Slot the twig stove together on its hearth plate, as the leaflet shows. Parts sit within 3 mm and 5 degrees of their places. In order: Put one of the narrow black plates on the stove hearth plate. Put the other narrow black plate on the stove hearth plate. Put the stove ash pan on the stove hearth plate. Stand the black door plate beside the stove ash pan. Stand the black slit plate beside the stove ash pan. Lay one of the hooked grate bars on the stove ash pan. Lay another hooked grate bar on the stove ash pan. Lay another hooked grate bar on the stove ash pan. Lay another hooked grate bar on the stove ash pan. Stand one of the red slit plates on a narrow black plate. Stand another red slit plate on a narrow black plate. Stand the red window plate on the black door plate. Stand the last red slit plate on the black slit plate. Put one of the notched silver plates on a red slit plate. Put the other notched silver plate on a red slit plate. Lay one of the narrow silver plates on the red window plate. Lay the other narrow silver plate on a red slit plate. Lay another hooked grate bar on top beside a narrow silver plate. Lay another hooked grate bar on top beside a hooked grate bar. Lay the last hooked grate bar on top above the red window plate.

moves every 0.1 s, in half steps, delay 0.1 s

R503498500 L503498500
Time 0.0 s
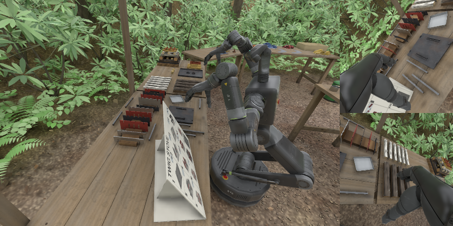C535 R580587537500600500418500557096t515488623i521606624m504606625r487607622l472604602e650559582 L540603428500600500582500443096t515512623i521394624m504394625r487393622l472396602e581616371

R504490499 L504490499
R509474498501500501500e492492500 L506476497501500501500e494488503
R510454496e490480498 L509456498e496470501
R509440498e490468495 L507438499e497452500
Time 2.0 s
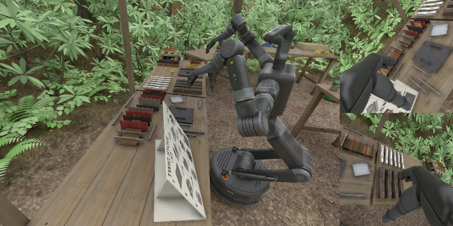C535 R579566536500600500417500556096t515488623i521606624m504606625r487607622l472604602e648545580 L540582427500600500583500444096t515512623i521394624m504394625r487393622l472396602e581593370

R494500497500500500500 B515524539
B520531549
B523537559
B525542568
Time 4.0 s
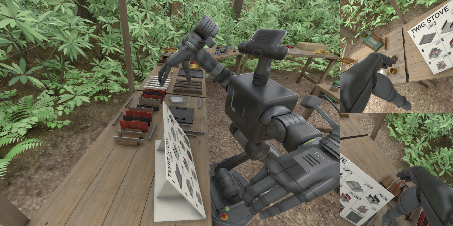C535 R506566402500600500401500483096t515488623i521606624m504606625r487607622l472604602e525545482 L554582296500600500599500517096t515512623i521394624m504394625r487393622l472396602e624593284

hold
hold
hold
hold
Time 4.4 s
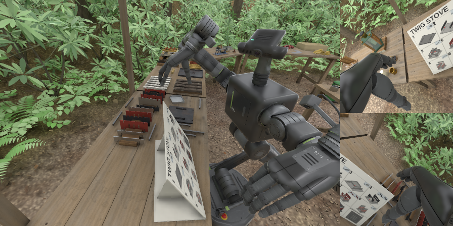C535 R506566402500600500401500483096t515488623i521606624m504606625r487607622l472604602e525545481 L554582296500600500599500517096t515512623i521394624m504394625r487393622l472396602e624593284

hold
hold
hold
hold
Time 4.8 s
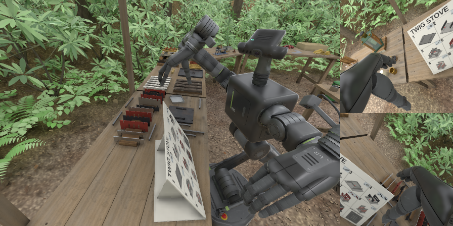C535 R506566402500600500401500483096t515488623i521606624m504606625r487607622l472604602e525545481 L554582296500600500599500517096t515512623i521394624m504394625r487393622l472396602e624593284

hold
Li501500500r500507501l500501500
Li502500500m501500500r500533498l502518507
Lm502500500r502561474l505549500
Li502500500r502555453l507562474
Lr504531452l505544455
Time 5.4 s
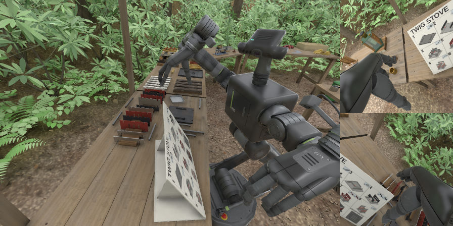C535 R506566402500600500401500483096t515488623i521606624m504606625r487607622l472604602e525545481 L554582296500600500599500517096t515512623i523395624m505394625r486444609l473432608e624593284

Lr502507473l503515461
Ll501500480
Lr500500495
Lr500499495l501500496
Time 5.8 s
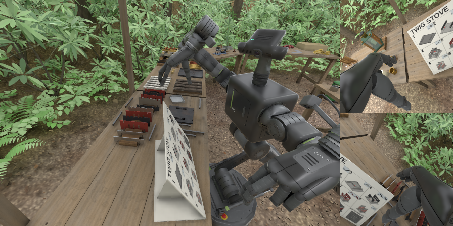C535 R506566402500600500401500483096t515488623i521606624m504606625r487607622l472604602e525545481 L554582296500600500599500517096t515512623i524395624m506394625r490460570l479461562e624593284

R503500500499500499500 Ll500500498
R507502496493500495500
R513506491489502491500e501498504
R518508487484502485500e504496510
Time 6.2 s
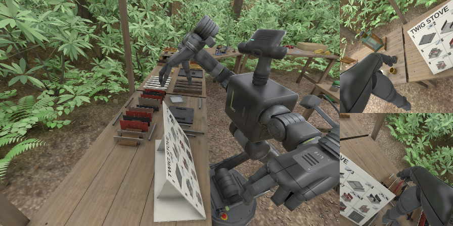C535 R507566401503600497401502483096t515488623i521606624m504606625r487607622l472604602e525545482 L554582296500600500599500517096t515512623i524395624m506394625r490459566l479461560e624593284

R524510481480504481500e505494509
R530510476473506476500e504498513
R538508471467508470500e505496514
R546506467464510463500e506496522
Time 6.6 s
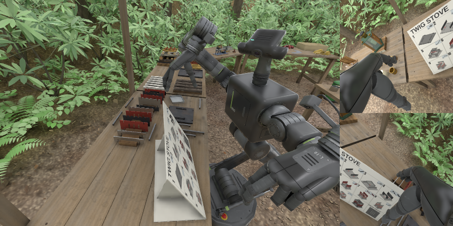C535 R512568396515597483402513485096t515488623i521606624m504606625r487607622l472604602e526545484 L554582296500600500599500517096t515512623i524395624m506394625r490459566l479461560e624593284

R553502466461514454500e505498520
R557496465459520446500e505498523
R560486465456524440500e507498526
R561476463454530431500e507498526
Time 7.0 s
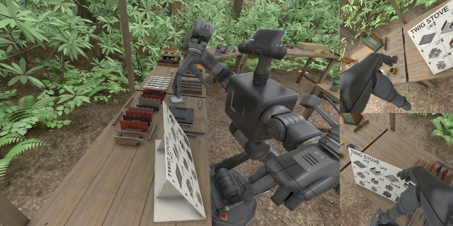C535 R523568388540581457409539489096t515488623i521606624m504606625r487607622l472604602e527544488 L554582296500600500599500517096t515512623i524395624m506394625r490459566l479461560e624593284

R558462463453536421500e508498530
R551446467455540411500e510498532
R540436472457544404500e511498533
R524424476457550396500e511502536
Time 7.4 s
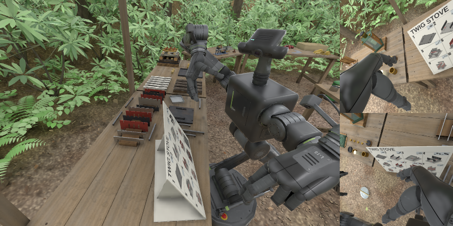C535 R536557379557528423445583489096t515488623i521606624m504606625r487607622l472604602e529544495 L554582296500600500599500517096t515512623i524395624m506394625r490459566l479461560e624593284

R505416482460554388500e511502536
R482412492461556379500e512502537
R457412501462556372500e514502539
R431420514464556368500e515504538
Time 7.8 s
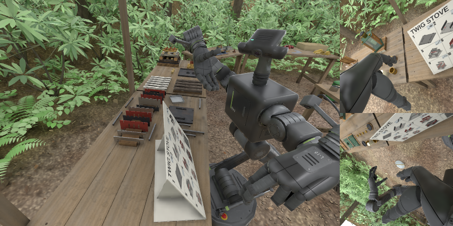C535 R534541375529477407503597476096t515488623i521606624m504606625r487607622l472604602e531544501 L554582296500600500599500517096t515512623i524395624m506394625r490459566l479461560e624593284

R408432527464558362500e515506538
R387446543460558361500e516508542
R367460561457560361500
R351478583453562365500
